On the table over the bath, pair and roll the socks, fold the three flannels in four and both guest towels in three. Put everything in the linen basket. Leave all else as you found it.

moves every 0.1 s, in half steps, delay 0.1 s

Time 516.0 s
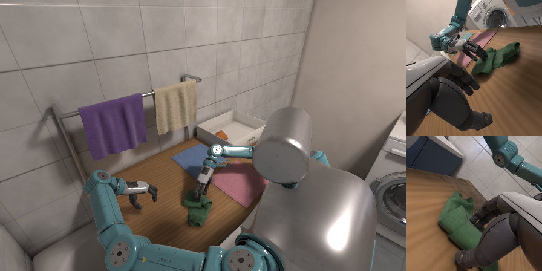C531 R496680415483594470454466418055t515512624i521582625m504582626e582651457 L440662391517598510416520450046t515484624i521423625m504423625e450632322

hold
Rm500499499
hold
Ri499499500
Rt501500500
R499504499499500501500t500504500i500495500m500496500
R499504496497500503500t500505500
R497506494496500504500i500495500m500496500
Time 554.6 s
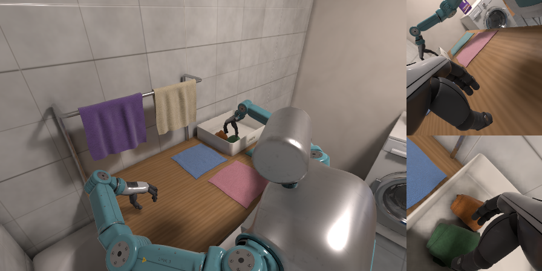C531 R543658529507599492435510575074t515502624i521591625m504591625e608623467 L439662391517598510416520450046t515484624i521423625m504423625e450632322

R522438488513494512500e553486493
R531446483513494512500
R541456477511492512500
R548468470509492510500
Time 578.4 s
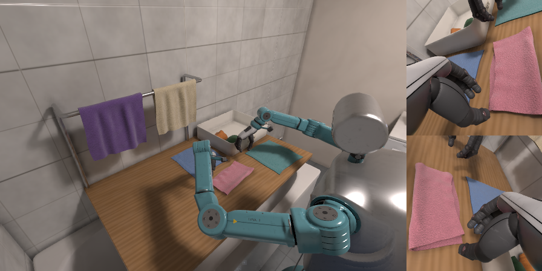C531 R556660482504600492401503487031t515524625i521570626m504570625e647630487 L509660437508600496486497401030t515476625i521431626m504431626e508635348

hold
R499504493501492501500t500499500i500501500m500501501 L496498493503502500500
R498506483503484503500t500493500i500507500m500507501 L491498484506506500500
R496510474503478503500t500491500i500509500m500508500 L487496474510510502500
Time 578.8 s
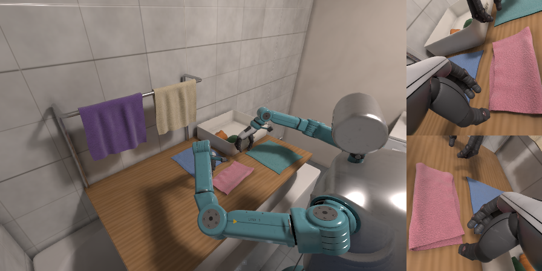C531 R556660481503600493401502483032t515523625i521570626m504571626e647631487 L508660435508600497484499401030t515476625i521431626m504431626e507635346

R496514471503472506500 L485496468511514503500
R494518473504468507500 L482496465513516502500
R494520473504466507500m500501500 L482498462513516502500
R494522476504466504500e486508494 L480500459513516502500
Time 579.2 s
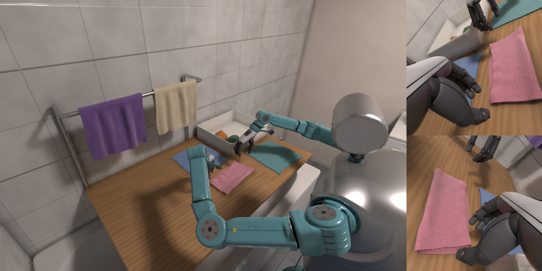C531 R555663475500600496407498463048t515515625i521579626m504578625e645634485 L505659429506600505474507404030t515476625i521431626m504431626e506637337

R494522481504468504500e486506494 L480500459513518502500
R494522487504472504500 L480500459511520501500
R493526490501476501500 L480504459507520499500
R493526493500480500500 L480506456506520497500
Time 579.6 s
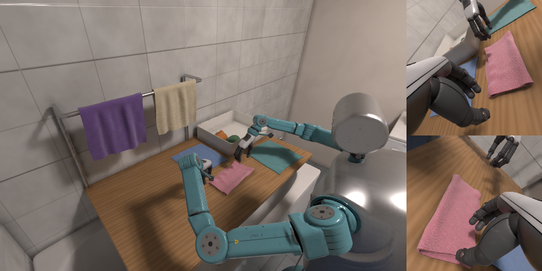C531 R553668472497600498418497443048t515515625i521579626m504578625e641636484 L500659420506599514461515409030t515476625i521431626m504431626e506639329

R495526494500482500500 L480506456506520497500
R495530494500480500500 L480510459504522496500
R496536496500480500500 L481510464504524496500
R497538497500486500500 L484510474504522496500
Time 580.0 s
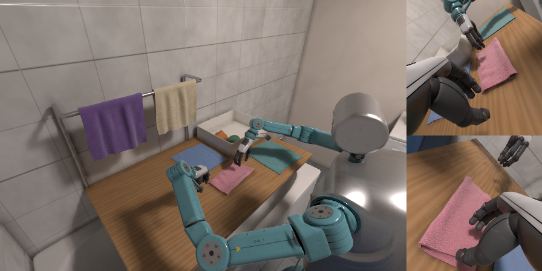C531 R552674470498600498428497431048t515515625i521579626m504578625e637638482 L496660412511598517447520417030t515476625i521431626m504431626e507640326

R500534500501492499500 L489510485503516497500
R500526500 L493508493501510499500
R500520500 L496506496500506500500
hold
